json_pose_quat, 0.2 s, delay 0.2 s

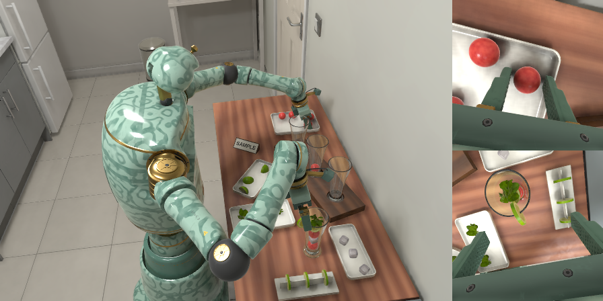R 441 -316 238, 18 1 -98, 0 -100 -1, 110. L 642 361 25, 32 0 -95, -1 -100 0, 43. Base. Camera 228 -1043 1083, 2 77 -64, 99 -9 -8
{"right": {"position": [0.441, -0.316, 0.238], "rotation": [0.004, -0.996, 0.001, -0.093], "gripper": 0.110}, "left": {"position": [0.642, 0.361, 0.025], "rotation": [0.000, -0.987, 0.004, -0.160], "gripper": 0.043}, "base": [0.000, 0.000, 0.000]}

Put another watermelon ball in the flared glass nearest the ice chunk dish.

{"right": {"position": [0.441, -0.317, 0.238]}, "left": {"position": [0.642, 0.362, 0.025], "rotation": [0.000, -0.987, 0.003, -0.161], "gripper": 0.031}}
